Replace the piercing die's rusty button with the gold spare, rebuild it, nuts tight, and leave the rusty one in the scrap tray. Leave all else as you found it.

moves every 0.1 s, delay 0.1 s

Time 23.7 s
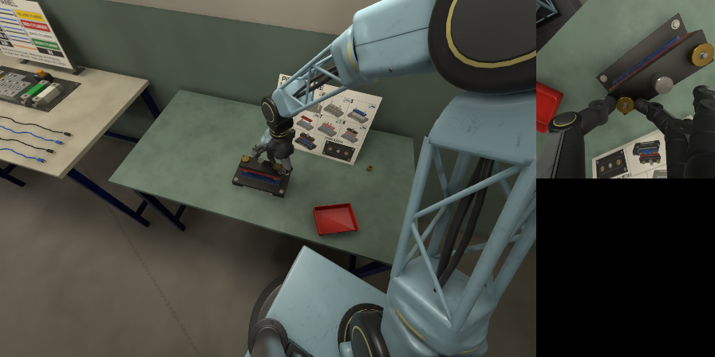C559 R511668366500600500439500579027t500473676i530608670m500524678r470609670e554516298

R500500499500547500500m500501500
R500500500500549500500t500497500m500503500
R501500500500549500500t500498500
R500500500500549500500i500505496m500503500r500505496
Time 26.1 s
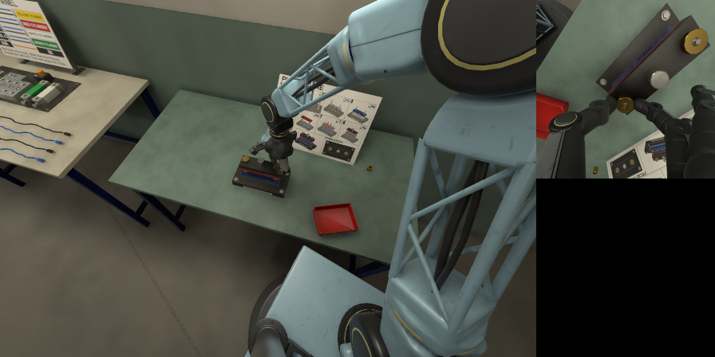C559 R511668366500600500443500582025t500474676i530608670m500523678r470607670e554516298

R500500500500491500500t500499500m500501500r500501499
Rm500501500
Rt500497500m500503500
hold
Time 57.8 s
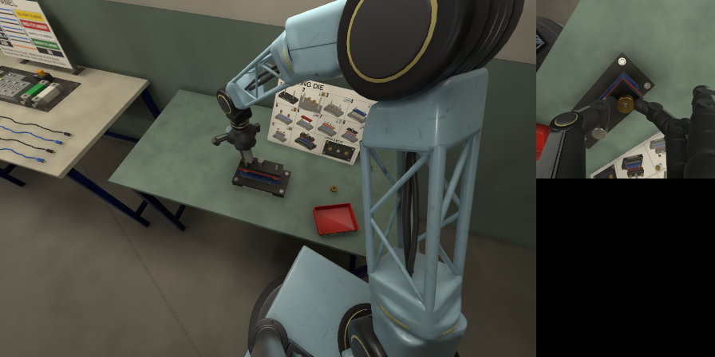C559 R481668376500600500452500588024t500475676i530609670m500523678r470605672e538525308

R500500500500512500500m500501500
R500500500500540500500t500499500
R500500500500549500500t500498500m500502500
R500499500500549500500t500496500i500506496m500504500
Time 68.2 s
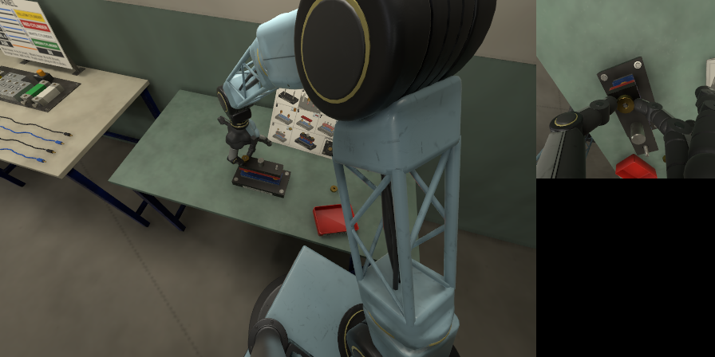C559 R480667376500600500557500582023t500475675i530609669m500522678r470609669e526524301

R501499500500455501500i500492505r500492505
R501498500500472500500i500492504r500492505
R500497500500490500500
hold
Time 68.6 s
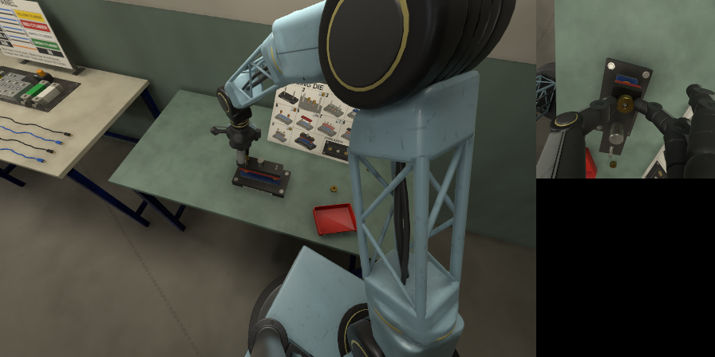C559 R480667376500600500508500600023t500475676i530599675m500522678r470600674e533524304

Ri500496501r500499500
hold
hold
R500489500r500498501
R502479499
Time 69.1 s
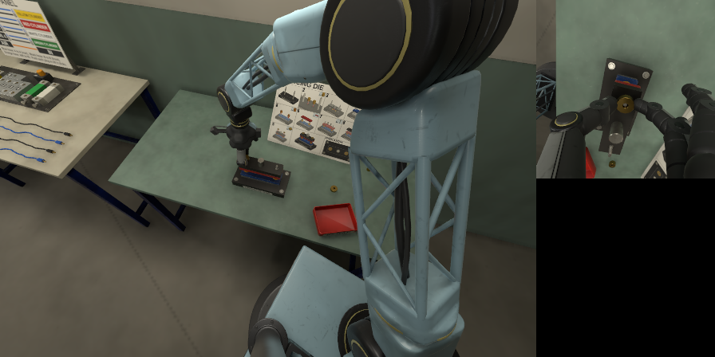C559 R481667376500600500508500600023t500475676i530594676m500522678r470598675e533524304

R509474498500501500500
R520478497500502500500
R534487496500503500500
R546495494500504500500
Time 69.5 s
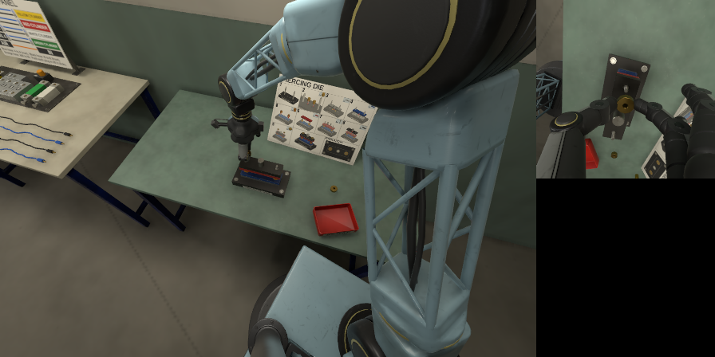C559 R485658375500600500510500600023t500475676i530594676m500522678r470596676e537519299

R553500493499505500500
R555503492499506500500
R554507492500505500500
R551512492500505499500
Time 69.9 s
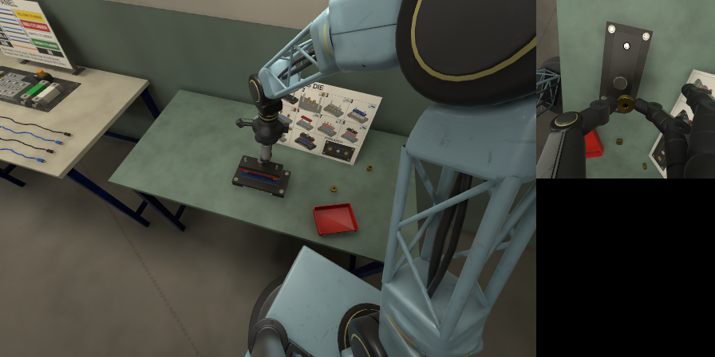C559 R506657372499600500517500599023t500475676i530594676m500522678r470596676e546514293

R545522494500504499500
R539532495499504500500
R537539495499503500500
R536541495500503499500
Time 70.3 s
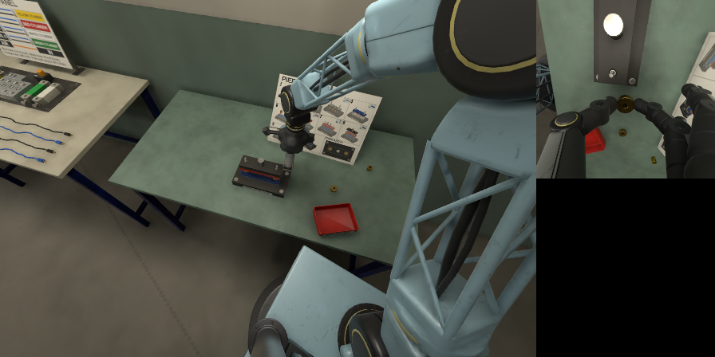C559 R527668369499600499524501597023t500475676i530594676m500522678r470596676e554515297

R535542494501503499500
R534542494501504500500
R527540496500503500500
R517537497
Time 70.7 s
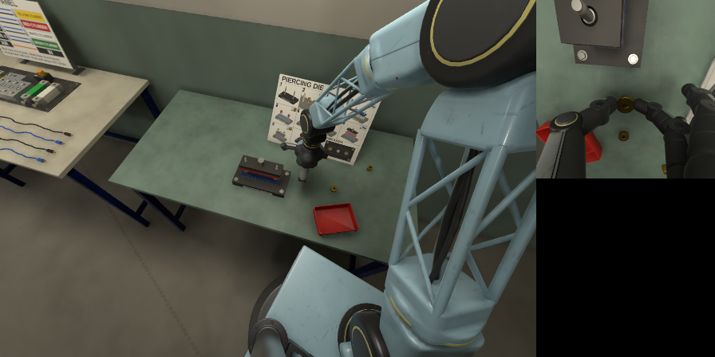C559 R542687367500600500529500596023t500475676i530594676m500522678r470596676e557522307

R507528499
R502518499t500508497m500487495
R500508500t500503499m500496499
R500504500t500499500m500501500
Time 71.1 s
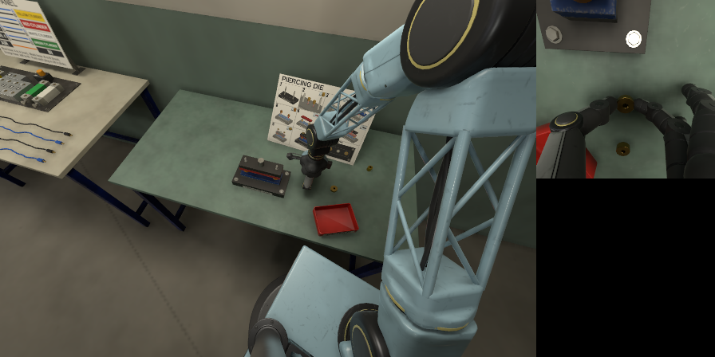C559 R545698367500600499529501596023t500475676i530594676m500522678r470596676e557527314

R500501500
Rt500499500m500501500
Rt500499500m500501500
Rt500497500i500504498m500504500r500504498
Rt500492500i500512494m500508500r500512493
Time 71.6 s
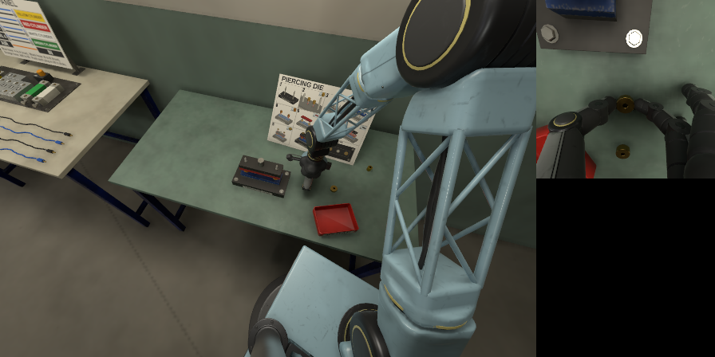C559 R545698367500600500529500596027t500473676i530594676m500524678r470596676e557527314

R500496500t500490500i500516491m500511500r500517490
R500490500t500490500i500520488m500510500r500516490
R500483500t500497500m500504500r500515489
R500478500t500501500i500510493m500499500r500512491
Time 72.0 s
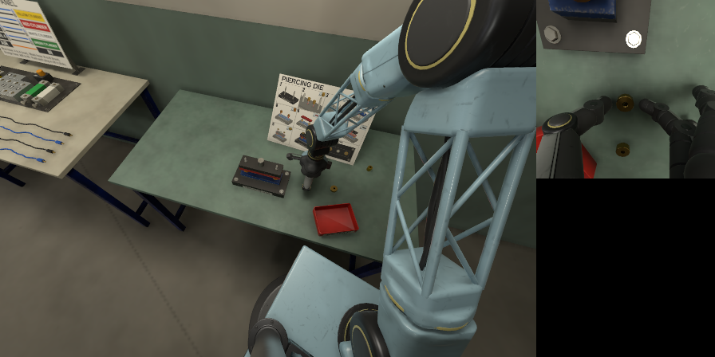C559 R545696367500600500529500596045t500465676i530610667m500533678r470611667e557526312

R500479500i500508494m500497500r500509493
R500483499i500507495r500505496
R500490500500501500500r500502498
R501496500
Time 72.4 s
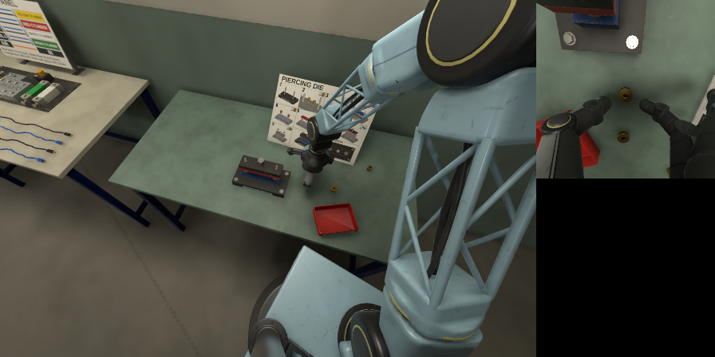C559 R545687367500600500529500596043t500466676i530624658m500532678r470624658e558521306

hold
hold
hold
Rt500497502i500498502m500504502r500498502
Rt500483505i500490508m500518504r500490508
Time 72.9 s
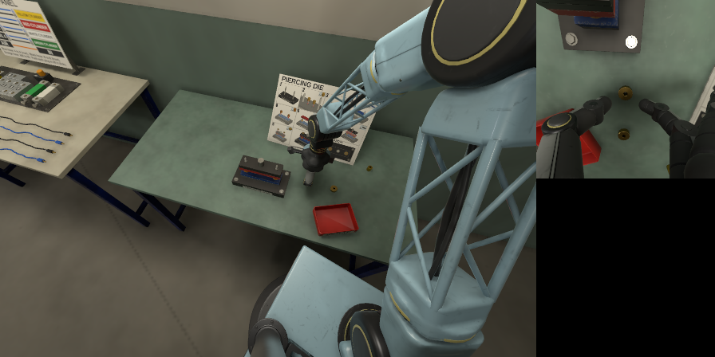C559 R545687367500600500530500596043t500466676i530625657m500532678r470624657e558521306

Rt500465505i500480514m500536504r500478515
Rt500453500i500472517m500550499r500471517
Rt500457496i500476513m500537497r500476513
Rm500523495
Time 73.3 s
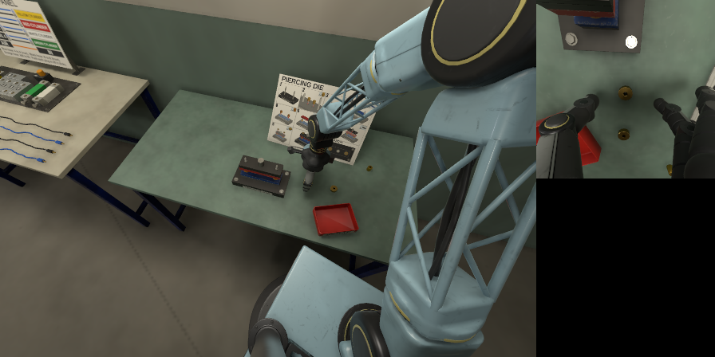C559 R545687367500600500530500596106t500437681i530606671m500566683r470605671e558521306

Ri500493503m500510497
Rt500493497
Rt500497499m500501500r500498501
R495495500t500501499i500496501m500496500r500495501
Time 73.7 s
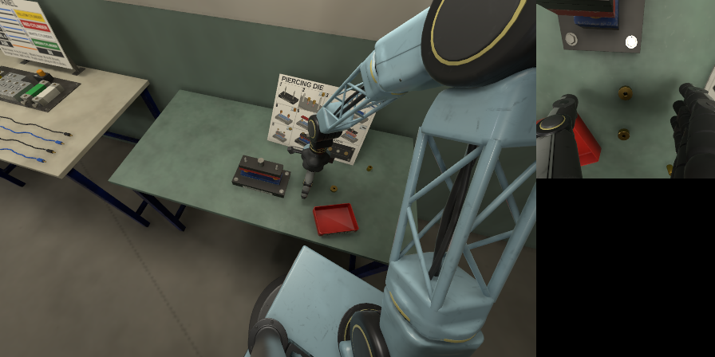C559 R545687367500600500530500596152t500409677i530591678m500590678r470591678e558521306

R488487501t500506500i500492501m500492500r500492501
R478477502t500509500i500490500m500490500r500490500
R470468502t500510499i500489499m500490499r500490499e493488481
R465463503t500509499i500490499m500490499r500490499
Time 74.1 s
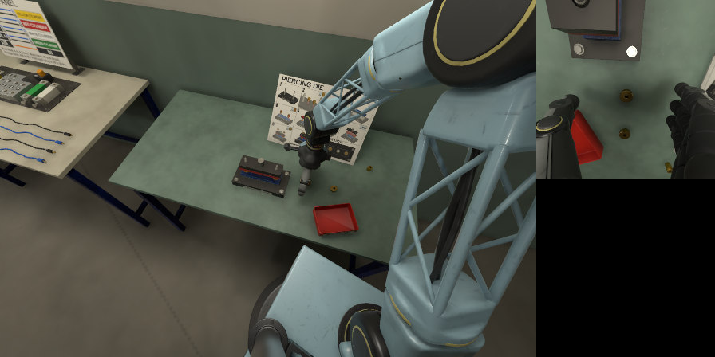C559 R538680367500600500530500595141t500416677i530581679m500580679r470580679e555517300

R463461503t500508499i500490499m500490499r500490499
R464463503t500507500i500490500m500490500r500490500
R467468503t500507500i500490500m500490500r500490500
R466479503t500507500i500489500m500489500r500489500
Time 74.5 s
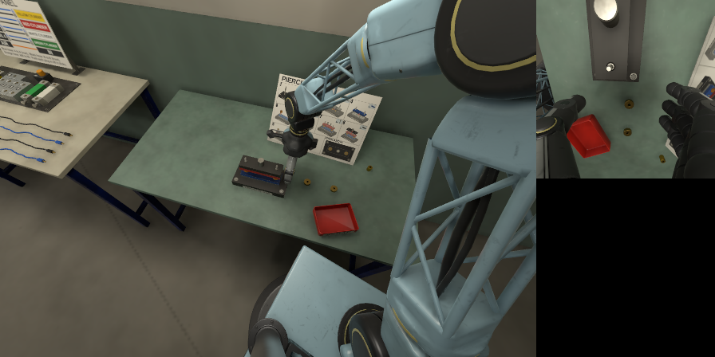C559 R525665368500600500530500595121t500425676i530570678m500569678r470569678e552513293

R462493504t500508500i500489500m500488500r500489500
R457504504t500508499i500489500m500488500r500489500
R454510505t500509499i500489500m500488500r500489500
R460517503t500510500i500488500m500489500r500488500
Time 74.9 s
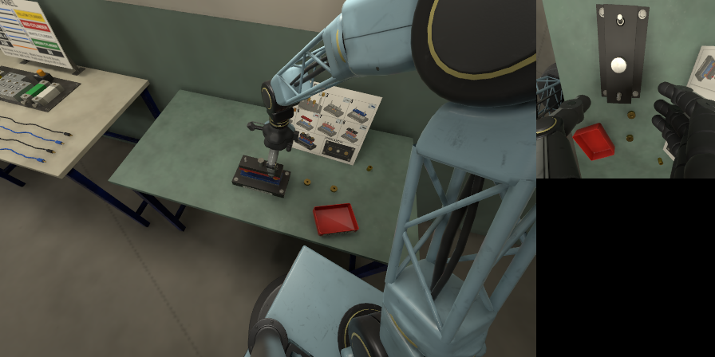C559 R508661370500600500530500595099t500433676i530557678m500555678r470556678e546514293

R473524501t500510500i500488500m500495500r500489500
R487525501t500511500i500495500m500495500r500495500
R496521500t500504500i500495500m500495500r500495500
R500514500t500503500i500495500r500495500
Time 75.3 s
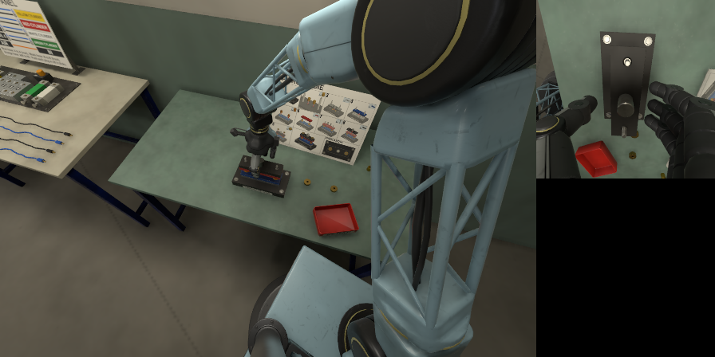C559 R496670371501600500530500596078t500444676i530544678m500546678r470544678e538520300

R501506500t500505500m500495500
R501502500i500495500m500495500r500495500
Rt500505500i500495500m500495500r500495500
Rt500505500i500495500m500495500r500495500
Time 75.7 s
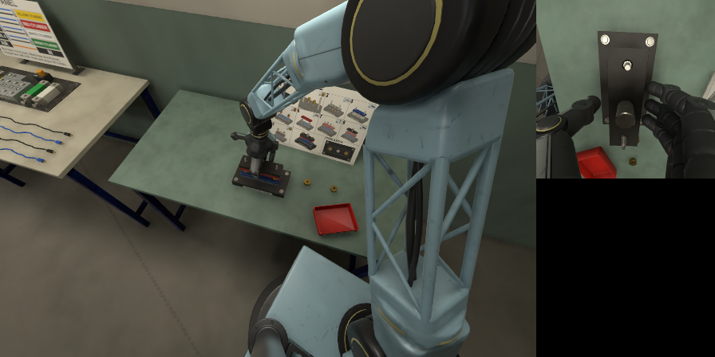C559 R496674371500600500530500596066t500449676i530538678m500539678r470539678e537522303

Rt500505500i500495500m500495500r500495500
Rt500505500i500495500m500495500r500495500
Rt500505500i500499500m500495500r500501500
Rt500505500i500501500m500501500r500501500
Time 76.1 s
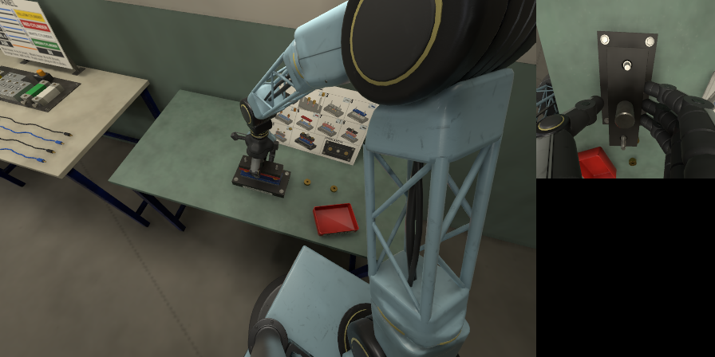C559 R496674371500600500530500596057t500454676i530534678m500535678r470535678e537522303

Rt500505500m500501500
Rt500505500
Rt500505500
Rt500505500
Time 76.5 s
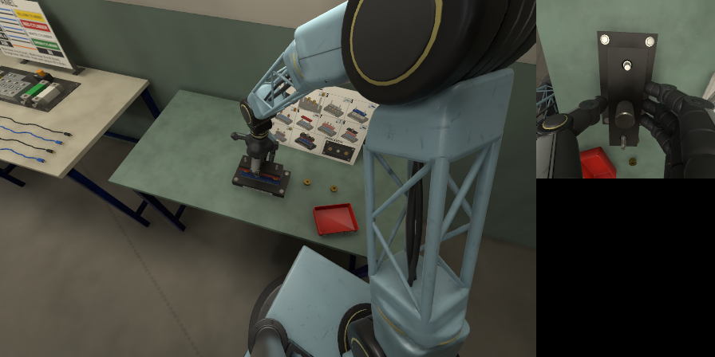C559 R496674371500600500530500596052t500460676i530535678m500535678r470536678e537522303

Rt500505500
Rt500502500i500499500m500499500r500499500
Rt500513496i500492498m500492498r500492498
Rt500525492i500486497m500485497r500485497
Rt500532488i500482495m500482495r500482495
hold
Rt500532488m500482495r500482495
R500497500i500483496
R500495500
R500487500
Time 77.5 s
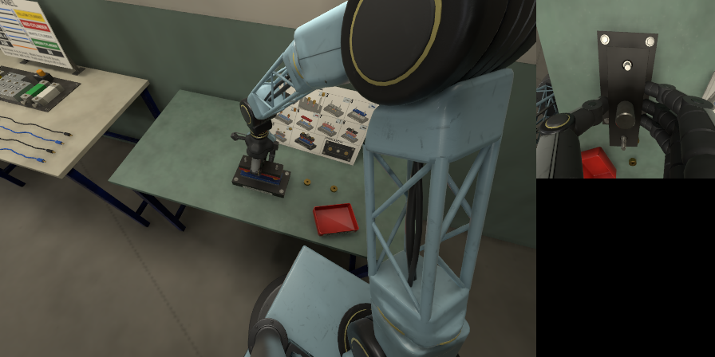C559 R496674371500600500530500596046t500464675i530533678m500533678r470534678e537522302

R500478500
R500467500
R499457502
R494463509
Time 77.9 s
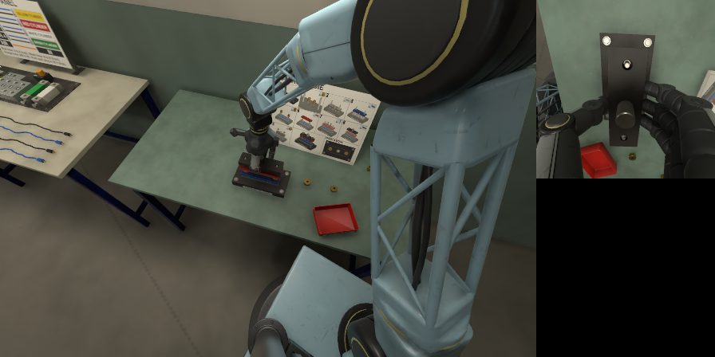C559 R496667371500600500530500596046t500464675i530533678m500533678r470534678e539519299

R487476518
R479492530
R473499539
R473503541
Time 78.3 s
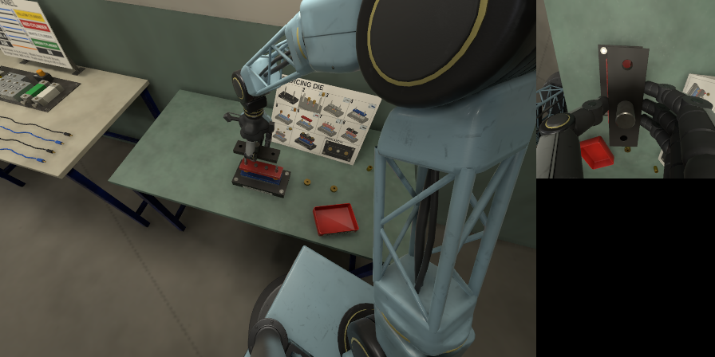C559 R491657379500600500530500596046t500464675i530533678m500533678r470534678e538519299

R475505538
R479513532
R482524528
R482534527
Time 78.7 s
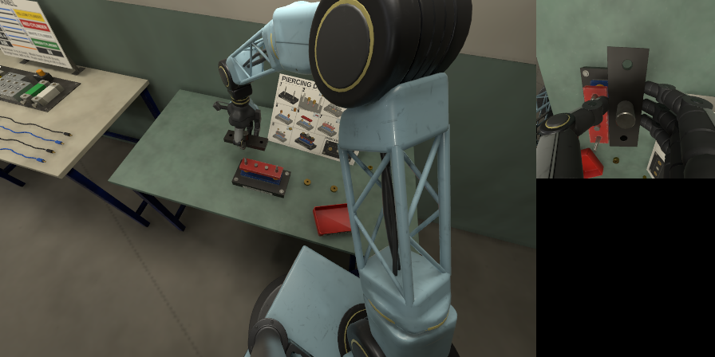C559 R480662395500600499530501596045t500464675i530533678m500533678r470534678e531531312

R482538527
R481539527
R482539527
R486537522
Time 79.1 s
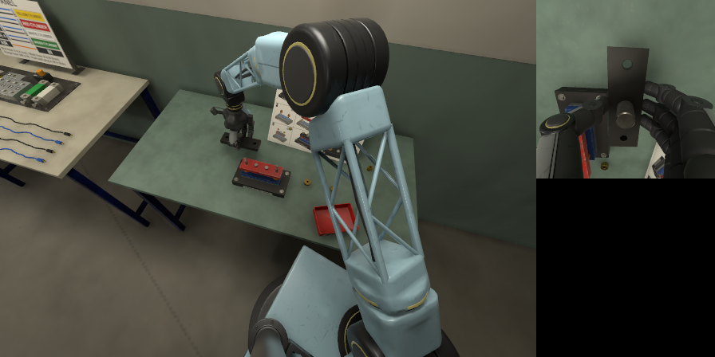C559 R471681408501600499530501596045t500464675i530533678m500533678r470534678e521552328

R491534514
R496525506
R499519501t500529490i500484496m500483496r500484496
R500510499t500513497i500493499m500492499r500493499
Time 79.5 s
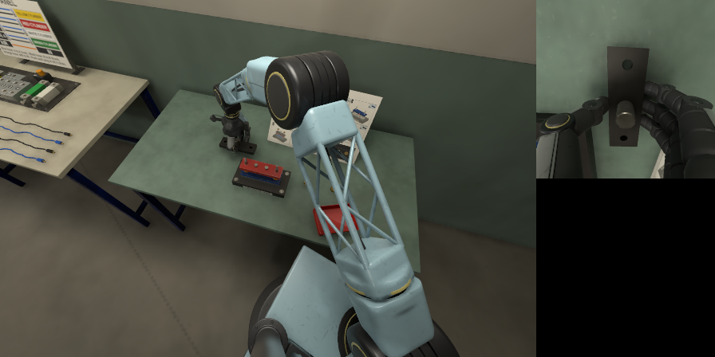C559 R467696414501600499530501596046t500464675i530533678m500533678r470534678e518563333

R501503499t500499500i500500501m500500499r500500501
Ri500501500m500501500r500501500
R501502499i500501500m500501500
Rt500500499i500502500m500501500r500502500
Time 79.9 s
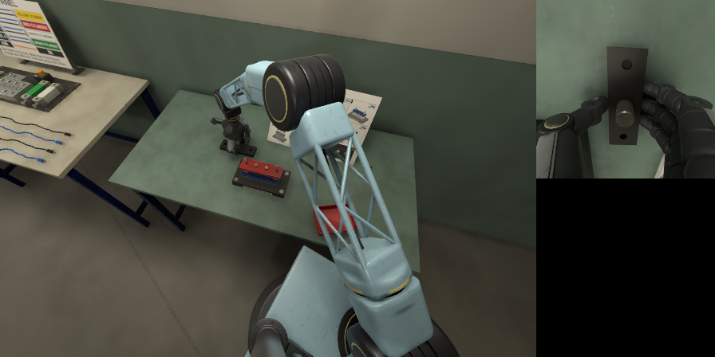C559 R467698414500600501530499596049t500462676i530534678m500534678r470534678e517563333

Rt500499500i500503500m500502500r500503500
Rt500495500i500508500m500507500r500507500
R501500499t500498500i500505500m500503500r500504500
R501492499t500496500i500508500m500506500r500507500
R501480499i500504500m500503500r500504500
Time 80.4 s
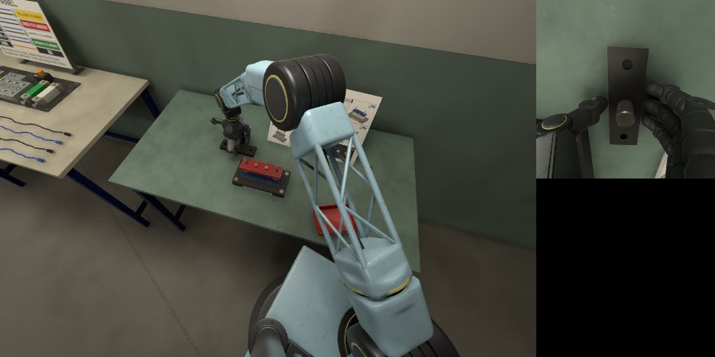C559 R467697414500600500530500596057t500459675i530540678m500539678r470539678e517563333

R504466495i500502500m500502500r500502500
R508457489i500499500
R513455481r500499500
R517457475
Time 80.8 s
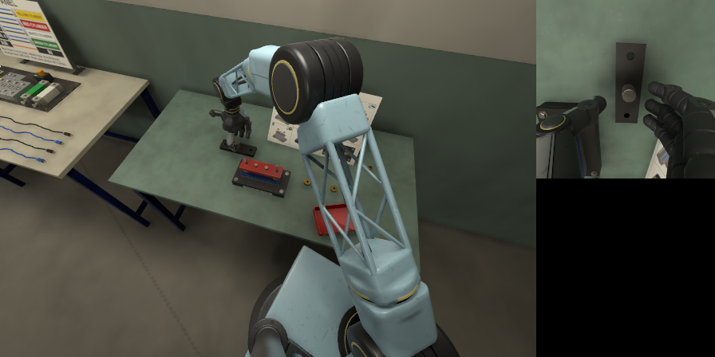C559 R469683411500600501530499596061t500457675i530542678m500541678r470542678e520554329

R519458471
R520460470
R522465467
R524472463
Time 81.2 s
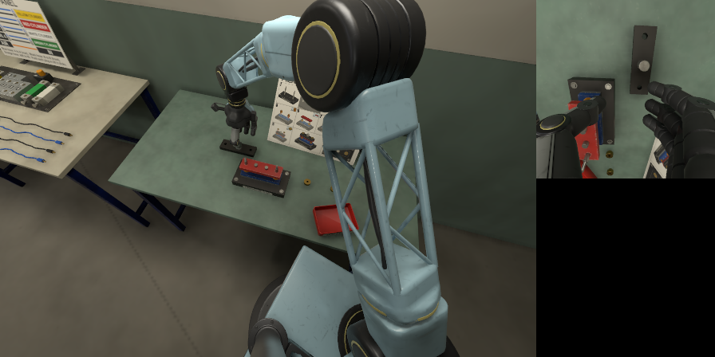C559 R479664397500600501530499596061t500457675i530542678m500541678r470542678e529532313

R527484459
R528497457
R528512459
R525522463
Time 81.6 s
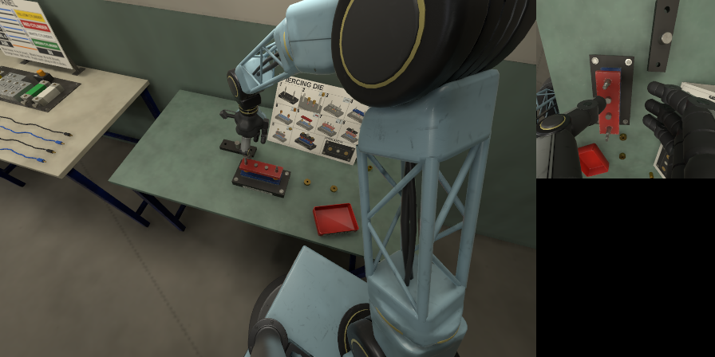C559 R489661381500600501530499596061t500457675i530542678m500541678r470542678e535523303

R518529473
R510531484
R505527493
R502519497t500501500i500498500m500499500r500499500
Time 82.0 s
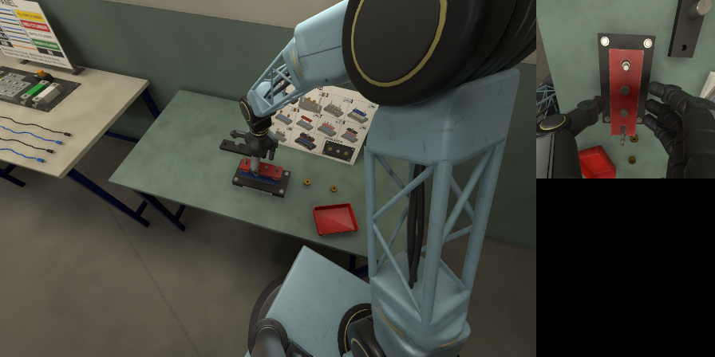C559 R496673371500600500530500596061t500457675i530542678m500541678r470542678e537521301

R500510499t500504500i500495500m500495500r500495500
R500504500
R500501501t500504500i500495500m500495500r500495500
Rt500504500i500495500m500495500r500495500
